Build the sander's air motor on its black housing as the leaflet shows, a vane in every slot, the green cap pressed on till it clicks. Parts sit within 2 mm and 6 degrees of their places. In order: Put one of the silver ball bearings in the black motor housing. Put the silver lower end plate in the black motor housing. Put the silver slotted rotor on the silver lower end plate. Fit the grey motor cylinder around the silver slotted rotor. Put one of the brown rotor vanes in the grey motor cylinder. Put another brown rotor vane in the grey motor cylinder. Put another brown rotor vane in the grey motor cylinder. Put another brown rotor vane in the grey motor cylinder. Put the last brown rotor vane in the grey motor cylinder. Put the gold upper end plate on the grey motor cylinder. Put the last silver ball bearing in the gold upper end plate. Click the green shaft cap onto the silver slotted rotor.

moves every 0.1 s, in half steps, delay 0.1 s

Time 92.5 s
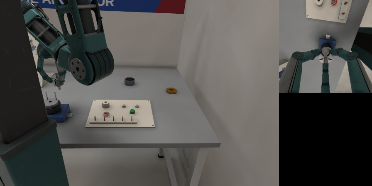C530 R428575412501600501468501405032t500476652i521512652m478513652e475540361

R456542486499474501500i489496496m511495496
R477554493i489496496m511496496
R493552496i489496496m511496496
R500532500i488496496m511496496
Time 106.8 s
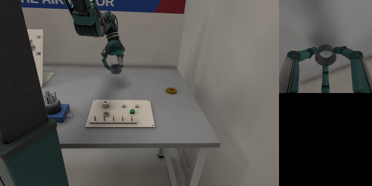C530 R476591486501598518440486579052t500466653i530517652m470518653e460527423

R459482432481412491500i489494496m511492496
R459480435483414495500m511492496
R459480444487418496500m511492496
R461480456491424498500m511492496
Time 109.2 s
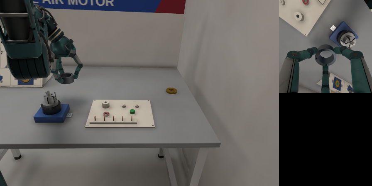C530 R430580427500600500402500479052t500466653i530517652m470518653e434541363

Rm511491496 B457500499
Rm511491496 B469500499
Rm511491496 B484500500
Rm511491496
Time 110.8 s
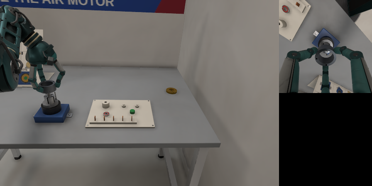C530 R420581410500600500402500479052t500466653i530517652m470518653e424541346

R500510500m511491496
R500512500m511491496
R500512500m511491496
R501512499i490494497m511491496
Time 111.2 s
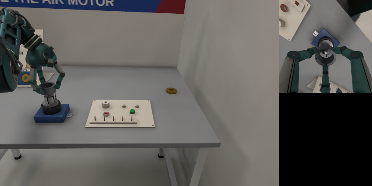C530 R420583410500600500402500478052t500466653i530517652m470518653e424541345

R501508499m511490496
R500504500m511490496
R500502500m511490496
R500504500m511490496
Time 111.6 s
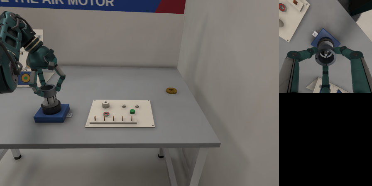C530 R420585410500600500402500478052t500466653i530517652m470518653e424541345

R500504500m511490496
R500504500m511490496
Rm511490496
Rm511490496
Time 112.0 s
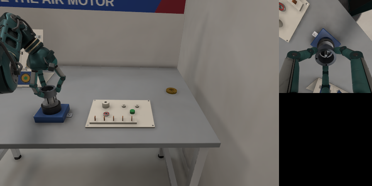C530 R420586410500600500402500478052t500466653i530517652m470518653e424541345

Rm511490496
Rm511490496
R500500500m511490496
R500508500m511490496
R499518499m511490496
R500522500m511490496
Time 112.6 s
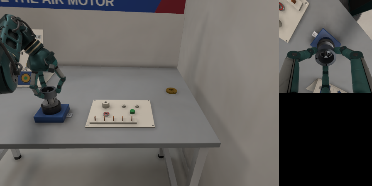C530 R420588410500600500402500478052t500466653i530517652m470518653e424541344

R500522500m511490496
R500520500m511490496
R500520500m511490496
R500512500m511490496
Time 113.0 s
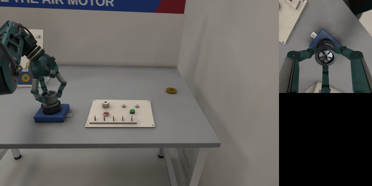C530 R420593410500600500402500478052t500466653i530517652m470518653e424541344

R500506500m511490496
Rm511490496
R500502500t500507498i493496498m508493497
Rt500502499i498499499m502498499
Rt500499500i501500500m499500500
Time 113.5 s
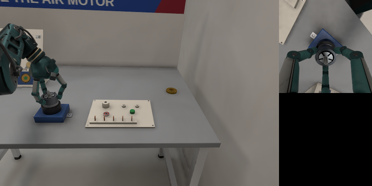C530 R420594410500600500402500478055t500465653i531518652m468518653e424541344

Rt500499500i501501500m499501500
Rt500498500i502501500m499501500
Rt500498500i502501500m498501500
Rt500495500i504502500m496502500
Ri502501500m497502500
Rt500498500m499501500
hold
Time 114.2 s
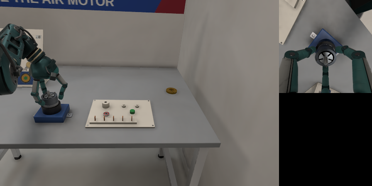C530 R420594410500600500402500478063t500460653i534520652m465520653e424541344

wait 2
R500464500
R504428501503502500500t500504500i498499500m503498500
R523416510506508500500t500509500i493496500m508496500
R547432513508518500500t500513500i490494500m511494500
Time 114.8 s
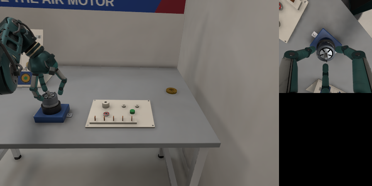C530 R420587410500600501402500479062t500461653i534520652m466520653e424541344

R570468504506528500500t500513500i490494500m511494500
R584506488501534499500t500513500i489494500m511494500
R585530475497538500500t500513500i489494500m511494500
R581540468493538502500t500506500i489494500m510494500
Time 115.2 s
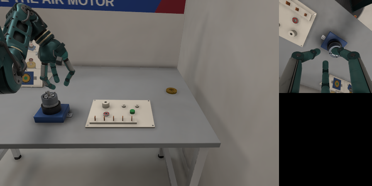C530 R436580410501600505400501500030t500478653i521512653m479512653e428541344

R579546467493538502500t500505500i495497500m505497500
R582554469494538500500t500502499i499499499m502499499
R585562475496538499500t500506498i495497497m505497497
R581566482499536499500t500501500i498499500m502499500
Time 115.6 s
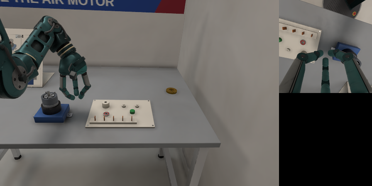C530 R451589403499600500403499525015t500485653i514508653m486508653e430542342

R563560487501528499500
R541548491501520499500
R520526496500512497500t500499500
hold
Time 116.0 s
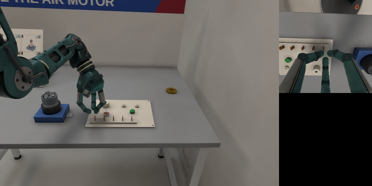C530 R465602400499600500411499546012t500486653i513507653m488507653e433541344

hold
hold
R500506500500498500500
R500514500
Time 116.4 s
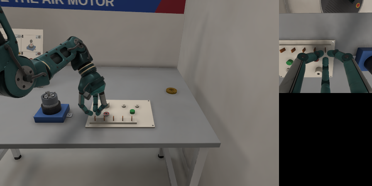C530 R465602400500600500412500547012t500485653i513507653m488507653e433541344

R500520500500498500500
R500522500
R500516500
R500510500
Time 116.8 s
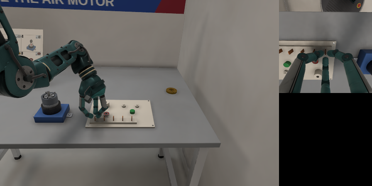C530 R465607400500600500411500546012t500485653i513507653m488507653e433541344

hold
hold
hold
Rt500505500i495497500m505497500
hold
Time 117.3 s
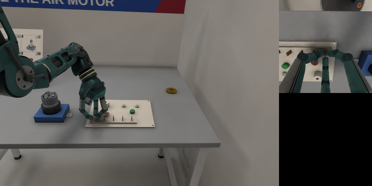C530 R465607400500600500411500546012t500485653i513507653m488507653e433541345

Rt500505500i495497500m505497500
Rt500505500i495497500m505497500
Rt500502499i497498498m503498498
Rt500505497i493496495m507496495
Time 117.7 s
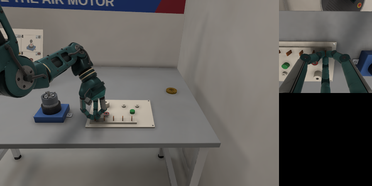C530 R465607400500600500411500546001t500491653i508505654m493504654e433541345

Rt500505496i492496494
Ri494496496m505497496
Rt500503498i496497497m503498498
R499490501500498500500i496497498
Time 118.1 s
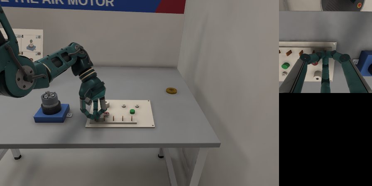C530 R465607400500600500411500546000t500491652i508504652m494504652e433541345

R497472500500494500500
R487454502500480500500
R472446504500460500500
R454444506501440499500
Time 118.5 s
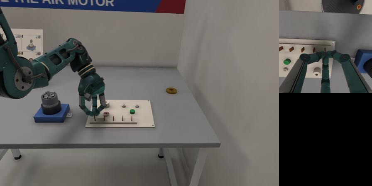C530 R463601401500600500407500536001t500491652i508505652m493504652e432542341

R439444507501428499500t500504498i494496497m504497498
R430446509501424499500t500505498i493496496m505497497
R423450510501422499500
R421454512500422500500
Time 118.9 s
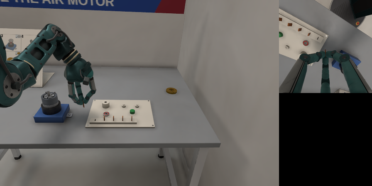C530 R450589402502600501401502485000t500491652i508504652m494504652e429543333

R421458512500422500500
R421462512501422499500
R420466511501422499500
R423474510499424499500
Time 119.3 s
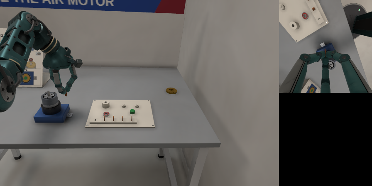C530 R433580405503600503425504434000t500491652i508504652m494504652e429543330

R425482510499424499500
R434492510499428499500
R448504507500438500500
R466522504500456500500
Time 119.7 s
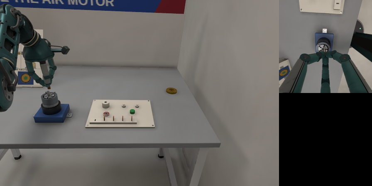C530 R418577407504600503470504405000t500491652i508504652m494504652e429543329

R485542502500478500500
R494542500i495496497m503498498
R499522499t500504498i496496497m502498499
Ri496496497m502498499
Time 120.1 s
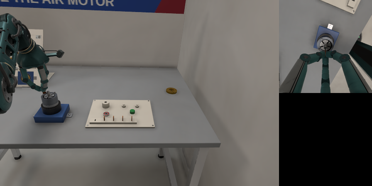C530 R415584408504600503484504401001t500491652i508504652m493504652e430543327

Ri496496497
Ri496496497m503498498
R501502501
R501504501499500501500
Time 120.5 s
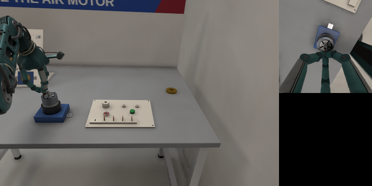C530 R415584408503600503484504401001t500491652i508505652m493504652e430543327

R500506503497500500500
R501506501
R501504501i495496497m503498499
R500504500
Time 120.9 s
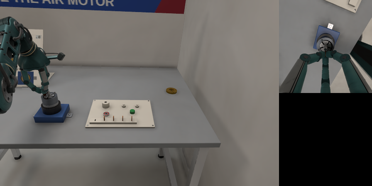C530 R415585408503600502484503401001t500491652i508505652m493504652e430543328

R500506500
R500508500
R500506500
R500504500
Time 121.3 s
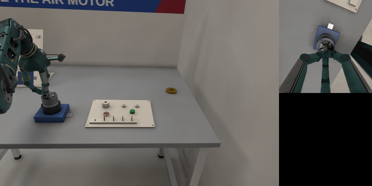C530 R415587408503600502484503401001t500491652i508505652m493504652e430543328

hold
hold
Ri495496497
R500500500501500499500i495496497
R499502499503500494500i495496497
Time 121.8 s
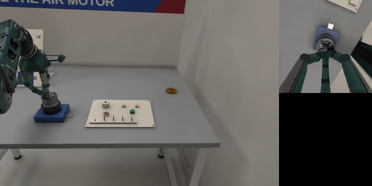C530 R415587408503600502484503401001t500491652i508505652m493504652e430543327

R497504497504500490500i495496497
R496506499504500490500i495496497
R497504500502500491500t500502499i498498499m501499499
Rt500501500i499500500m501500500
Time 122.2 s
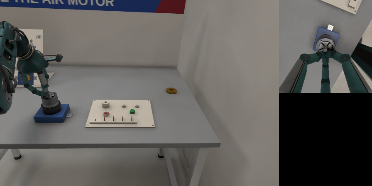C530 R415588408509599505485506401001t500491652i508505652m493504652e430543327

Rt500499500i501500500m499501500
Rt500498500i501501500m498501500
Rt500498500i502501500m498501500
Rt500497500i503502500m497502500
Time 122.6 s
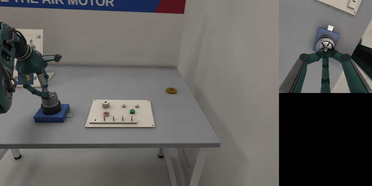C530 R415588408511599505485507401003t500489652i509505653m492504652e430543327

Rt500492500i507504500m492505500
Rt500493500
hold
hold
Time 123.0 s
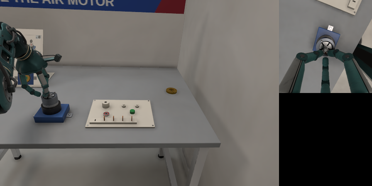C530 R415588408511599505484507401017t500482652i515508652m486508652e430543327

hold
Rt500499500
hold
Rt500498500
hold
Rt500498501
hold
R503486500500502500500
R506460500500504500500
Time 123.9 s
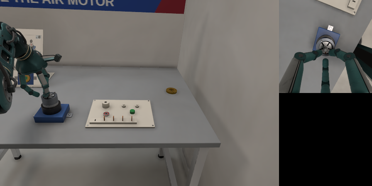C530 R415588408511599505484507401021t500481652i517510653m484509652e430543327

R521450498500512503500t500505500i496498500m504498500
R546466494502524504500t500502499i498499499m502499499
R570488488500532506500t500506498i494496497m506496497
R583504486500536506500t500501500i499499500m501500500
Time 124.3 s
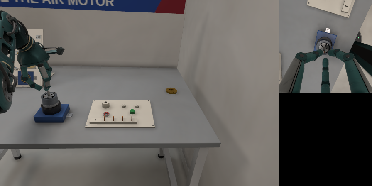C530 R420580407510599505475507403017t500483653i515508652m486508652e430543327

R591514486500536506500t500504499i496498499m504498499
R594520486502534504500t500504498i495497498m505497498
R596526487500534503500t500499500i501500500m499500500
R597532486499536504500t500501500i498499499m502499499
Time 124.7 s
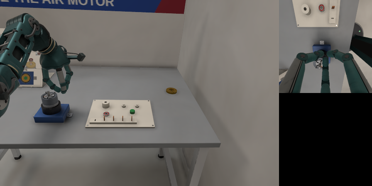C530 R441583404505600503449505414006t500487651i509505650m491505650e429542323

R597538486499536504500t500498502i503502502m497502502
R594542486500534503500t500499500i500500501m500500501
R592546489499534501500t500503498i496497498m504498498
R587552488499534501500t500500501i501501501m499501501
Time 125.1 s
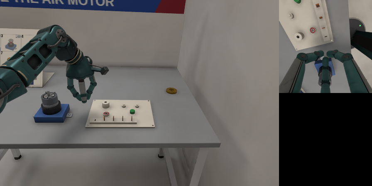C530 R458590401502600501430502428010t500486652i511506651m489506651e428543324

R570552491499530501500
R546548494499522501500
R524534498500512500500
R508516500
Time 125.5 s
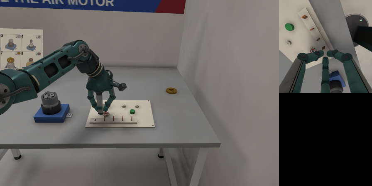C530 R473601398499600500416499445011t500486653i512507652m488507652e430543330

hold
hold
R500506500
R500514500
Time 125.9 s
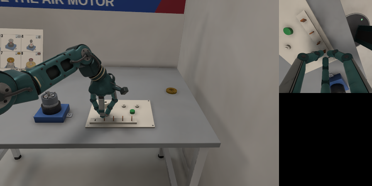C530 R474602398500600500416500446011t500486653i512507652m488507652e430543330

R500520500500502500500
R500522500
R500518500
R500510500
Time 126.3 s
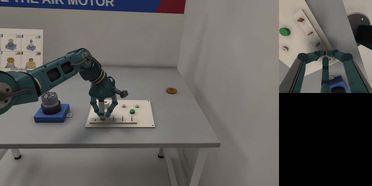C530 R474606398500600500415500447011t500486653i512507652m488507652e430543330

R500504500
hold
hold
Rt500504499i498499500m502499500
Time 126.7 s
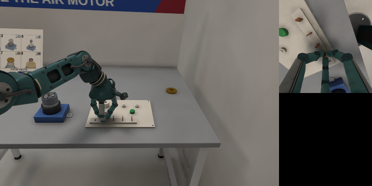C530 R474608398500600500415500447011t500486653i512507652m488507652e430543330

Rt500506499i496498500m504498500
Rt500505500
Rt500504500i496497500m504498500
Rt500499500i496497500m501500500
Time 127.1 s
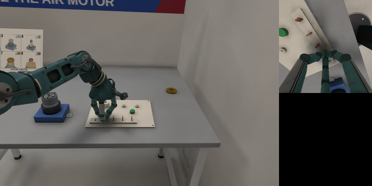C530 R474607398500600500415500447003t500491653i508505653m491505653e430543330

Ri496497500
Rt500504499i497498498m504497498
Rt500508497i494496495m508495495
Rt500506498i496498497m506497497
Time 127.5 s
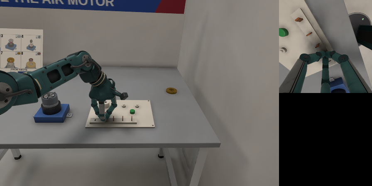C530 R474607398500600500415500447000t500491653i506503652m491505653e430543330

Rt500504498
hold
hold
R497480500
R487460502
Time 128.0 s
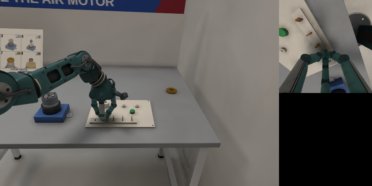C530 R474606398500600500415500447000t500492653i506503652m492505652e430543330

R458444505
R427440506503500500500
R408440508504498501500t500505498m507497497
R404446510t500505497i496498497m507497496
